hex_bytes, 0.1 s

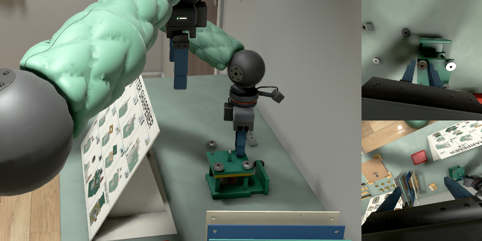R 4 402 960, 0 100 0, -7 0 100, 110. L 163 748 1292, 0 100 0, -4 0 -100, 31. Camera 845, 1 46 89, 100 -2 0

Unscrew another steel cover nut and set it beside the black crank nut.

8027FB7FE8008008000008038068008017FE812CD0
